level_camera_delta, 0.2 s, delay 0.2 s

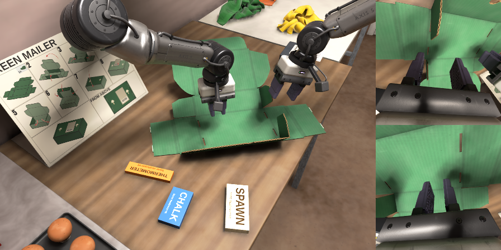R 77 592 697, 7 100 1, -98 8 -17, 21. L 265 543 706, -27 96 -5, -95 -28 -16, 51. Base. Camera 1476, -1 69 73, 100 1 0

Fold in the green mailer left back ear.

R389493492506500465479 L427533508506500470519 B500500500
